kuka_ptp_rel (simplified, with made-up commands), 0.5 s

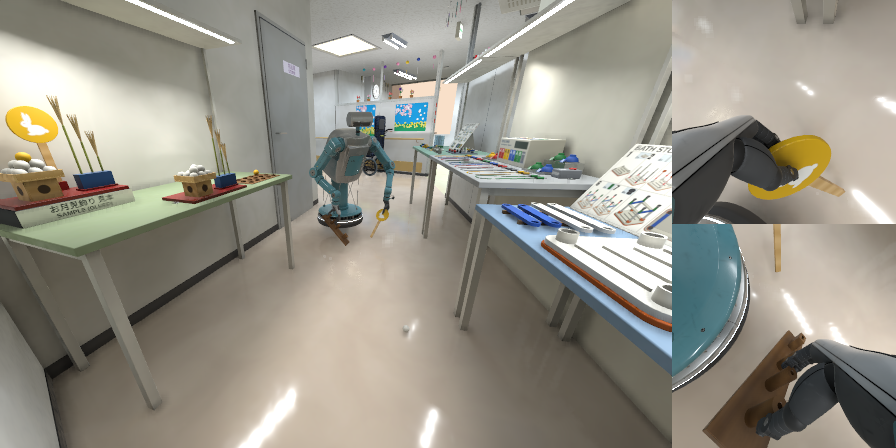R joints -15 13 -3 103 6 -61 -16, 185 -292 290, -57 -27 -77, 71 30 -63, 78, tips 14 4 125, 22 97 127, 4 95 126. L joints 54 38 -90 77 48 -45 149, 399 199 255, -2 -66 -75, 14 -75 65, 4, tips 15 -38 125, 21 -56 125, 4 -57 125. Torso joints 17. Base. Camera 1681 -1709 1036, -66 65 -37, 70 71 -1

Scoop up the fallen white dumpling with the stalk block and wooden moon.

R: PTP_REL {A1 -0.04, A2 0.01, A3 0.01, A4 0.10, A5 0.00, A6 -0.03, A7 0.01}
R: GRIP(63.1)
R: SET_thumb({thumb_x 0.9, thumb_y 0.0, thumb_z -0.1})
R: SET_index({index_x -1.0, index_y -0.8, index_z -0.1})
L: PTP_REL {A1 -7.99, A2 -0.75, A3 13.46, A4 0.15, A5 -4.02, A6 -5.09, A7 -6.29}
L: GRIP(0.0)
L: SET_thumb({thumb_x 1.3, thumb_y -0.9, thumb_z -0.5})
